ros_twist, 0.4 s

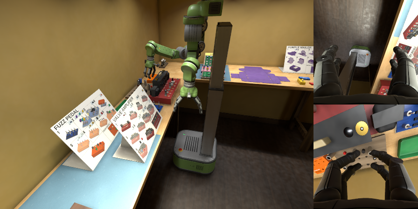R 443 111 200, 14 -5 -99, 27 96 -1, 24, tips 19 -20 146, 18 20 147, -18 20 146, -18 -20 146. L 45 574 203, 0 0 -100, 99 12 0, 126, tips 18 74 147, 18 -74 147, -18 -74 147, -18 74 147. Base. Camera -44 1382 722, 28 -81 -51, -95 -30 -4

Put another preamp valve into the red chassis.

right_twist: {linear: {x: 0.214, y: 0.104, z: -0.135}, angular: {x: -0.06, y: -0.14, z: -0.13}}
right_gripper: {position: 0.024}
right_thumb: {thumb_x: 0.000, thumb_y: 0.000, thumb_z: 0.000}
right_index: {index_x: 0.000, index_y: 0.000, index_z: 0.000}
right_middle: {middle_x: 0.000, middle_y: 0.000, middle_z: 0.000}
right_ring: {ring_x: 0.000, ring_y: 0.000, ring_z: 0.000}
left_twist: {linear: {x: 0.001, y: -0.001, z: 0.000}, angular: {x: 0.00, y: 0.00, z: 0.00}}
left_gripper: {position: 0.126}
left_thumb: {thumb_x: 0.000, thumb_y: 0.000, thumb_z: 0.000}
left_index: {index_x: 0.000, index_y: 0.000, index_z: 0.000}
left_middle: {middle_x: 0.000, middle_y: 0.000, middle_z: 0.000}
left_ring: {ring_x: 0.000, ring_y: 0.000, ring_z: 0.000}
cmd_vel: {linear: {x: 0.000, y: 0.000}, angular: {z: 0.000}}
